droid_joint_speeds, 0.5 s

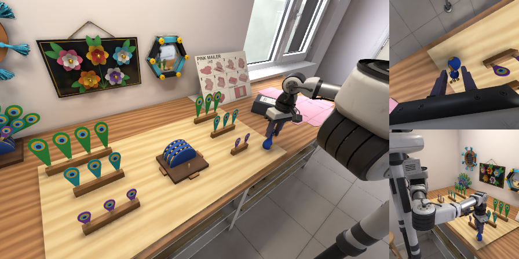R joints 111 88 -98 127 -97 85 -149, 498 -285 90, 0 0 -100, 26 97 0, 33. Torso joints 627. Base. Camera 235 367 527, 61 -52 -59, -60 -80 8

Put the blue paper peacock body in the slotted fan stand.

[0.00, 0.00, 0.00, 0.00, 0.00, 0.00, 0.00, 0.74, 0.000, 0.000, 0.000, 0.000]
